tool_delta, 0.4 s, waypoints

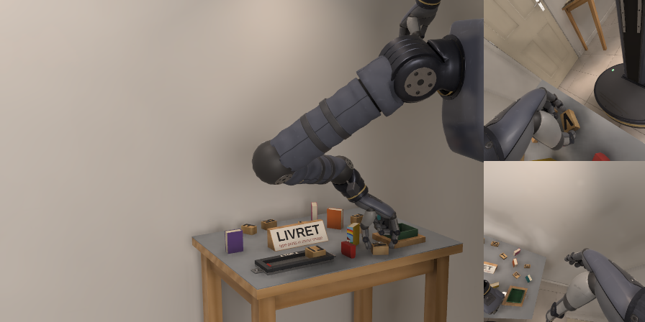R 435 38 1529, 0 100 0, -15 0 99, 96, tips 15 -12 123, 21 106 124, 4 106 125, -13 107 122, -28 104 102. L 343 515 1432, 0 100 0, -100 0 3, 27, tips 15 -18 124, 15 -75 125, 6 -44 74, -10 -40 66, -22 -39 60. Camera 1340, -1 20 98, 100 3 0

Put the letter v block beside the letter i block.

R500500500 L500500500500500500481t500494499i501508499m500500499r500500499l500500500
